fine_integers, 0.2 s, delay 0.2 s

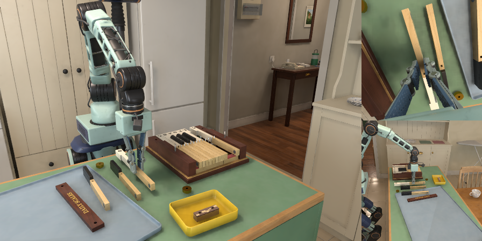R 513 -66 49, 0 1 -100, -1 -100 -1, 12. Base. Camera 1254 -379 472, -79 52 -32, 55 84 0
51296,-6576,4893,-31348,177,76,1204,0,0,0

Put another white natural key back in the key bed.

51308,-710,13127,-31411,30,110,0,-16,16,1
